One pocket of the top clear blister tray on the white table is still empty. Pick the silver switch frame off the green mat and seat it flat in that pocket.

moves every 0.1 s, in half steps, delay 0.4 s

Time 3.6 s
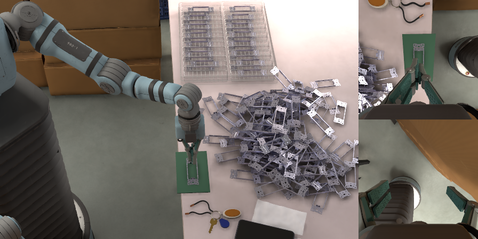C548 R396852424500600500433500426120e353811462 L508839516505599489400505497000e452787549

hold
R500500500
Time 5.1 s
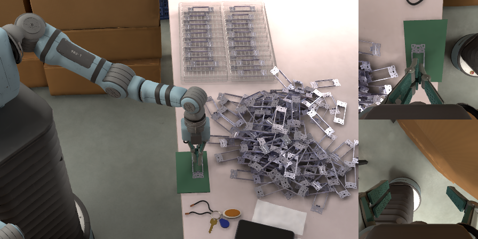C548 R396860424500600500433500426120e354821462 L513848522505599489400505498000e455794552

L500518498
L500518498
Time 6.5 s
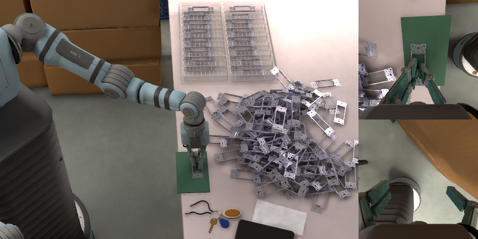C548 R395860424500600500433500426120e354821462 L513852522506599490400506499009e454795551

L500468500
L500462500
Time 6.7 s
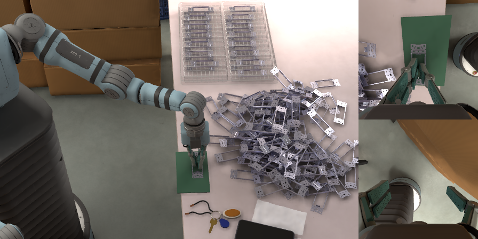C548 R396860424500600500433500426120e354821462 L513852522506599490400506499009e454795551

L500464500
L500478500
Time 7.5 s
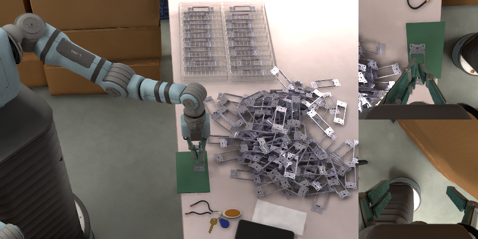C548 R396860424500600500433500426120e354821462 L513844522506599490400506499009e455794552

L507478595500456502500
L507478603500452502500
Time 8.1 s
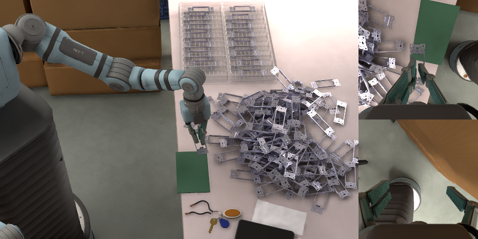C548 R396860424500600500433500426120e354821462 L514839538509599492404506473009e455798563

L505488604500452502500
L507488603502452500500
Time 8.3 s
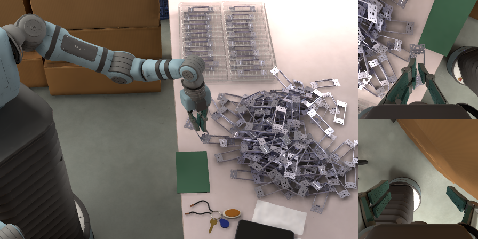C548 R396860424500600500433500426120e354821462 L515837549510599493410506457009e456799571

L506490601502452500500
L506492601502452501500
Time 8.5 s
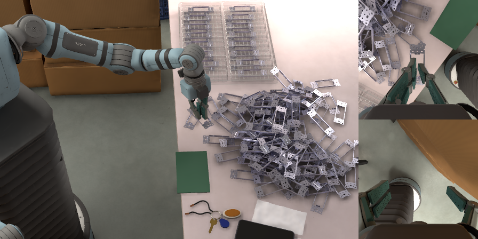C548 R396860424500600500433500426120e353821462 L516836563511599495422505438009e455797584

L505492604502452501500
L505494606502452500500
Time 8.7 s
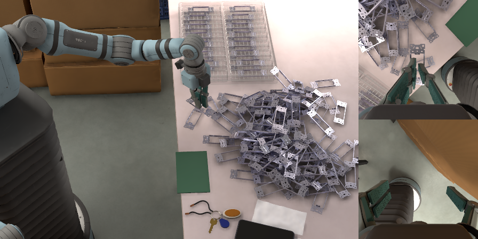C548 R396860424500600500433500426120e353821462 L516835571511599496431505428009e455796588

L505496604502452500500
L507496603502452500500
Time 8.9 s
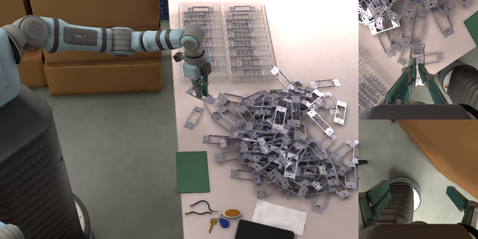C548 R396860424500600500433500426120e353821462 L517834582512599499444506417009e454793595

L507496597502454500500
L505498581502462500500
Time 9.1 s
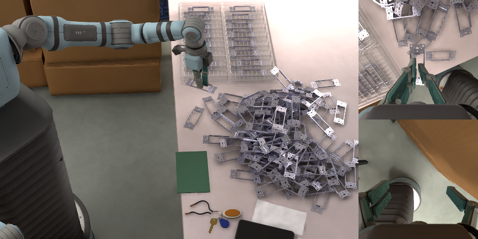C548 R396860424500600500433500426120e353821462 L517833592511599501460505409009e453790600

L504500557504474499500
L503500528504488499500
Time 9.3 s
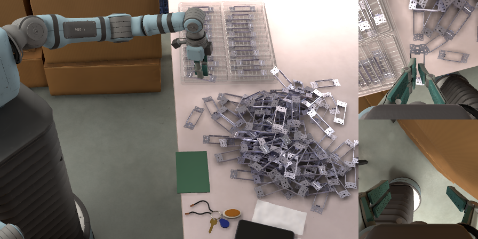C548 R396860424500600500433500426120e353821462 L518833603511599503476505403009e453787605

hold
hold
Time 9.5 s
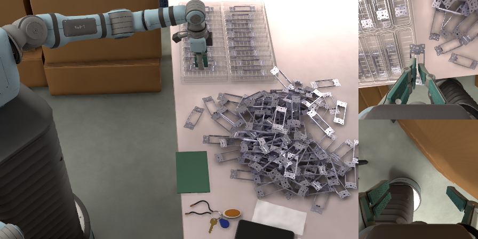C548 R396860424500600500433500426120e353821462 L519833614510599504493505400009e453783606

hold
hold
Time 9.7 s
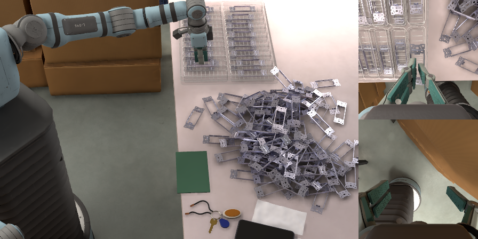C548 R396860424500600500433500426120e353821462 L519833619510599505501505400009e454781605

hold
L500512500
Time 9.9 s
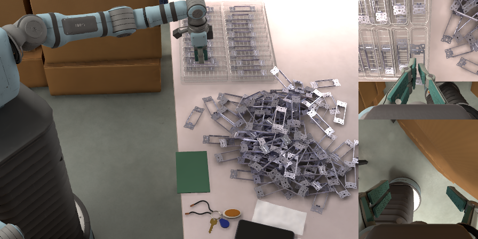C548 R396860424500600500433500426120e353821462 L519833619510599506501505400009e454781605

L500526498
L501534498
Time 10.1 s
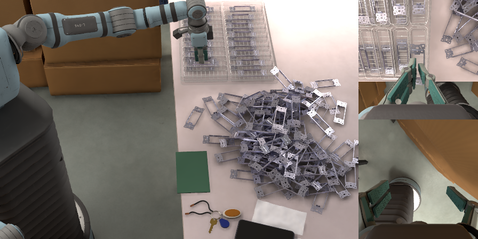C548 R396860424500600500433500426120e353821462 L519833619510599506501506400009e454781605

L500536500
L500538500
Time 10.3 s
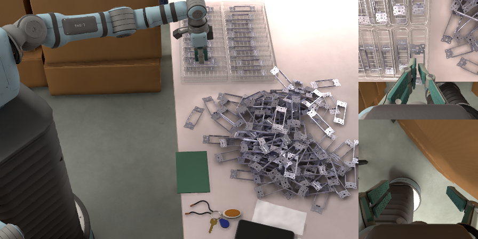C548 R396860424500600500433500426120e354821462 L519833619510599506501506400009e454781605

L500536500
L500528500
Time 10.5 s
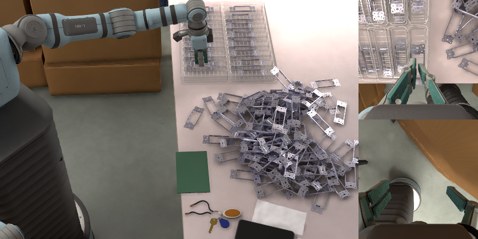C548 R396860424500600500433500426120e354821462 L519836619510599506501506400009e454782604

L500524500
L500516500
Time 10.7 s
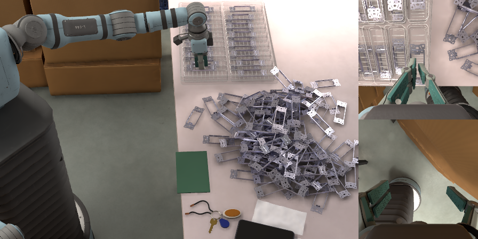C548 R396860424500600500433500426120e354821462 L519840619510599506501506400009e455783603

L502510500
hold
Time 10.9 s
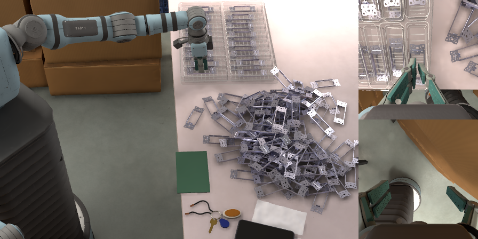C548 R396860424500600500433500426120e353821462 L519844619510599506501506400009e455784602

hold
L500502500
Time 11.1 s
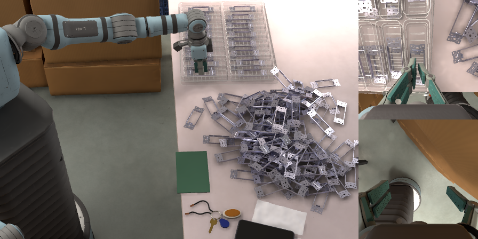C548 R396860424500600500433500426120e353821462 L519847619510599506500506400009e455784601

hold
hold
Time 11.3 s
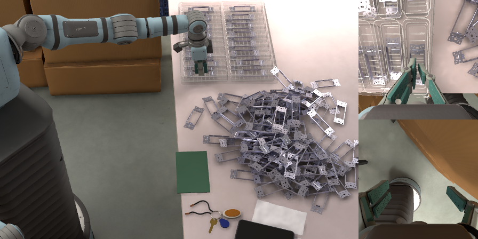C548 R396860424500600500433500426120e353821462 L519847619510599506501506400009e456784600

L500502500500498500495
L500502500500498500495
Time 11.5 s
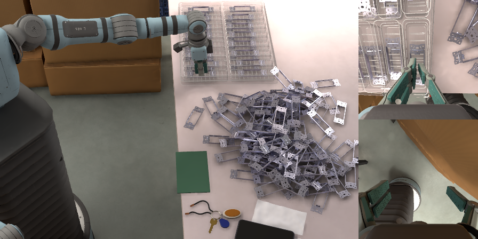C548 R396860424500600500433500426120e354821462 L519847619510599506501506400009e456784600

L500502500500500500495
L500500500500500500495
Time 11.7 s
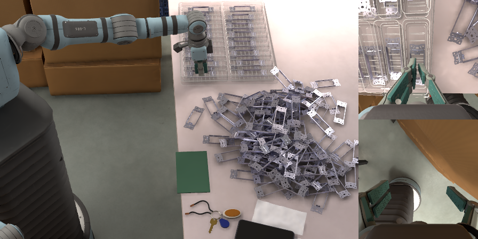C548 R396860424500600500433500426120e354821462 L519847619510599506501506400009e456784600

hold
L500494500
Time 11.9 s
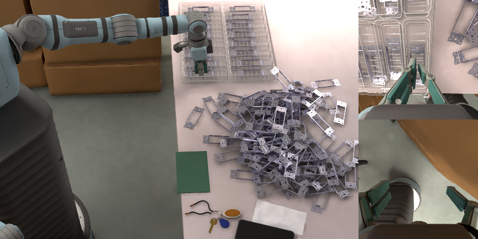C548 R396860424500600500433500426120e354821462 L519847619510599506501506400006e456784600

L500486500
L500474500
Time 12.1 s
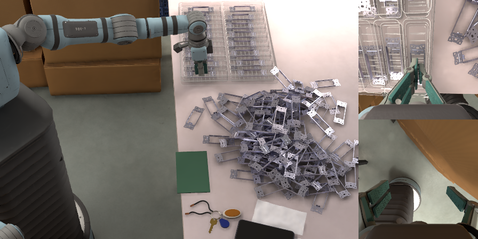C548 R396860424500600500433500426120e354821462 L519848619510599506501506400000e456784600

L498462500
L494448499
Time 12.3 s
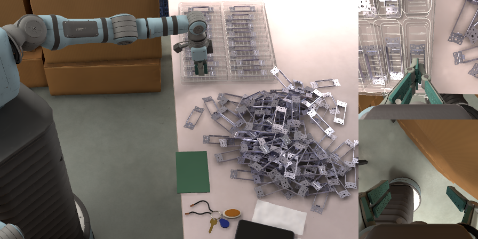C548 R396860424500600500433500426120e354821462 L519848619510599506501506400000e456784600

L489438497
L486432495
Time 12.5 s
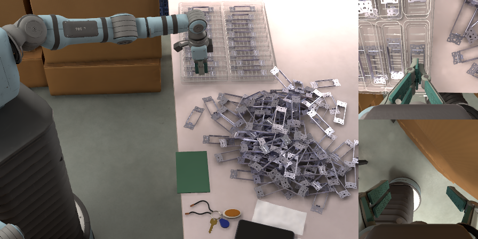C548 R396860424500600500433500426120e354821462 L519845619510599506501506400000e455784601

L482430494
L478430493498500500500
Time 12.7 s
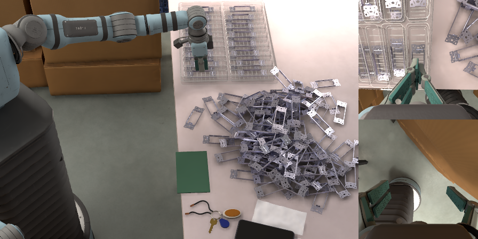C548 R396860424500600500433500426120e354821462 L519840619510599507501507400000e454783604

L475434492498500500540
L476444494498500500540
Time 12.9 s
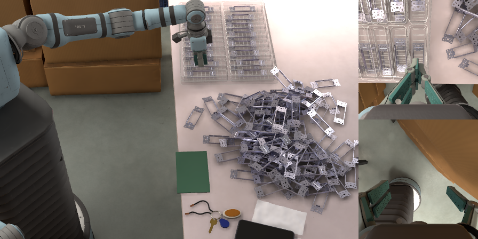C548 R396860424500600500433500426120e354821462 L518834618510599507501507400000e453783606

L480462495499500502540
L489480497499500502540
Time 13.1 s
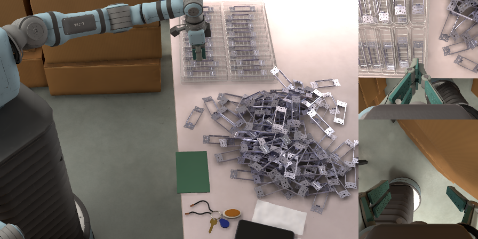C548 R396860424500600500433500426120e354821462 L516827618510599507501507400000e452781609

L496492499498500500540
L498500500498500500540
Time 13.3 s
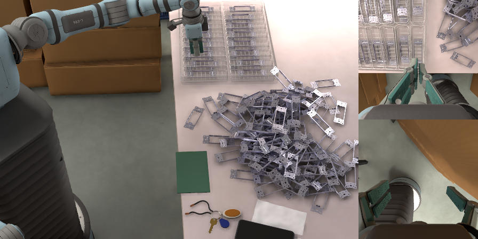C548 R396860424500600500433500426120e354821462 L514820617511599507501507400009e450777614

L500500500498500500540
L500500500498500500531
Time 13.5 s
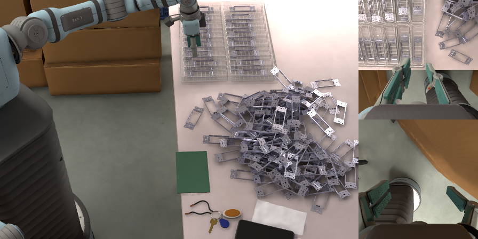C548 R396860424500600500433500426120e354821462 L512817616510599507501507400047e448774616

hold
hold
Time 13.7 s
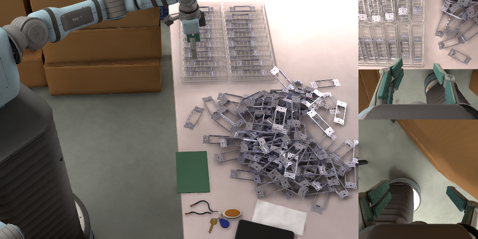C548 R396860424500600500433500426120e354821462 L512816616510599507501507400080e448773617

hold
hold
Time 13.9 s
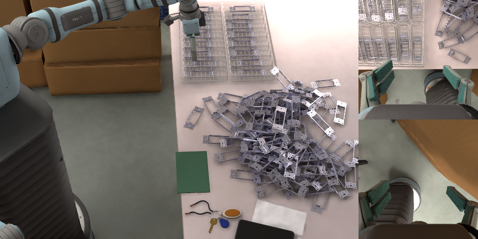C548 R396860424500600500433500426120e354821462 L512816616510599506501506400118e448773617

hold
hold
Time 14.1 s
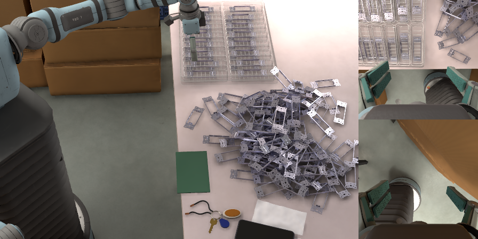C548 R396860424500600500433500426120e354821462 L512816616510599506501506400120e448773617

hold
hold
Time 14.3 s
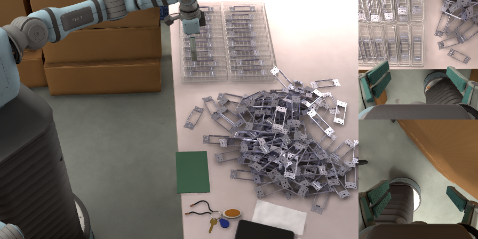C548 R396860424500600500433500426120e354821462 L512816616510599506501506400120e448773617

hold
hold
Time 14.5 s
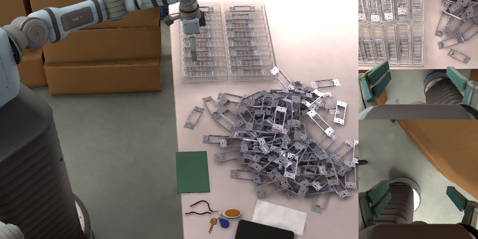C548 R396860424500600500433500426120e354821462 L512816616510599506501506400120e448773617

hold
hold
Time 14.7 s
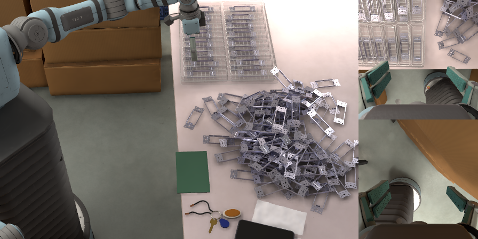C548 R396860424500600500433500426120e354821462 L512816616510599506501506400120e448773617

done
